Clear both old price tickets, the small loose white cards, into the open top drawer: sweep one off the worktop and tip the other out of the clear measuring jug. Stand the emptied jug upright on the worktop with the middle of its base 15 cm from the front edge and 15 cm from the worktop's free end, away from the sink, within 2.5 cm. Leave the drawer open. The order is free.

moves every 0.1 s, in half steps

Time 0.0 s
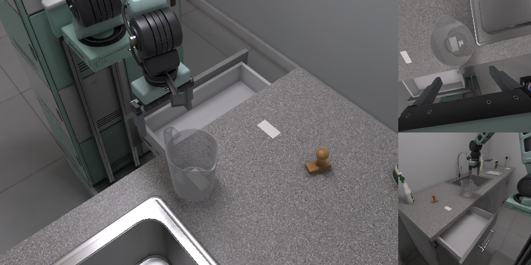C552 R481667393500600500423500436110e446563457

R501498503500500500460
R516500509500500500460
R543502517500500500460
R576506528
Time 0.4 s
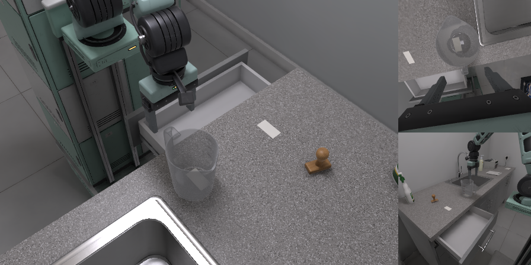C552 R486667395500600500423500436074e448563457

R596510537500500500460
R609516542500500500460
R611520543500500500460
R612524541498500499470
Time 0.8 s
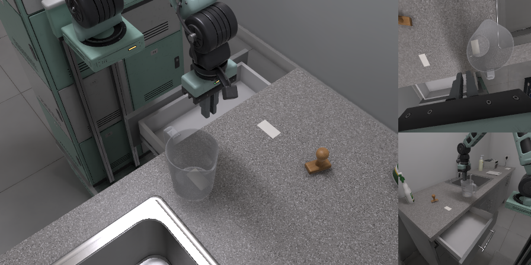C552 R507671402499600500423500436000e456566455

R612530541
R608538541
R604544539
R602552538
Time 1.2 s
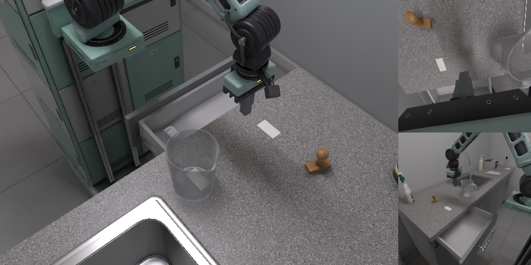C552 R528679410500600500423499436000e470572453

R596560537
R588570535
R579578530501500498500
R571586525
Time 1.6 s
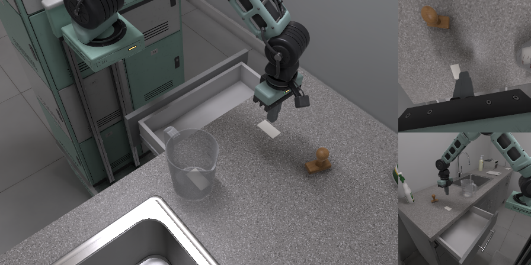C552 R547696416500600500423500436000e488586450

R555586521
R540580515
R526568512
R517552507
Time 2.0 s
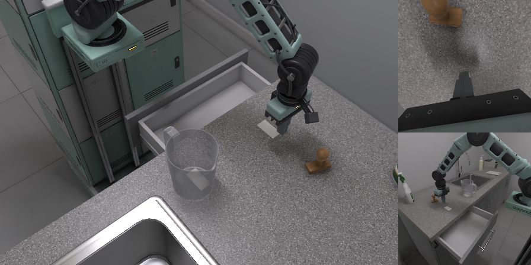C552 R553709418500600500423500436000e495594448

R511538506
R503522504
hold
R499500502
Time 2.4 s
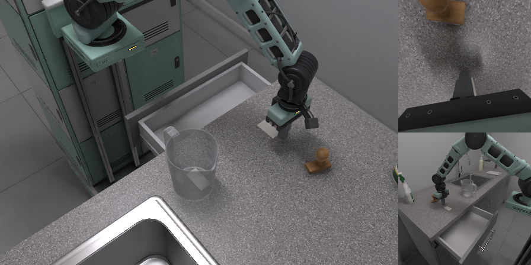C552 R554713419500600500423500436000e497598448

hold
hold
hold
hold
R498496504
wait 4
R497502501
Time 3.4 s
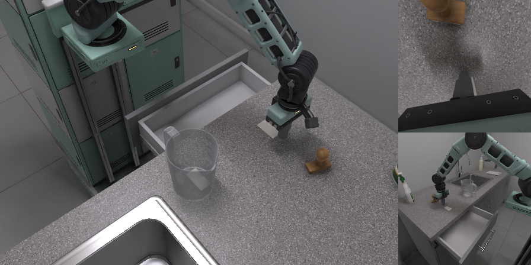C552 R554713419500600500423500436000e497597448

R497506501
R497510501
R497510501
R497510501499502502500
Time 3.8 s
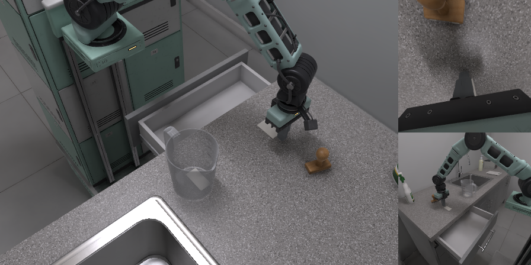C552 R554715419500600500423500436000e498599447

R497510501
R499510502
R499508502
R499498502
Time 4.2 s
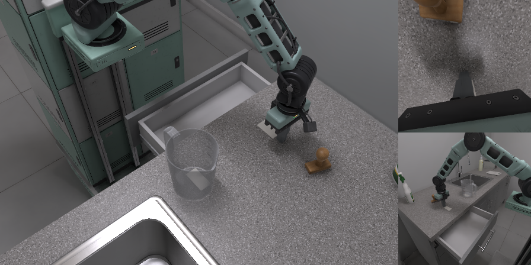C552 R554717419499600500423499437000e499600447

hold
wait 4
R487500516
R473502533
R456502556
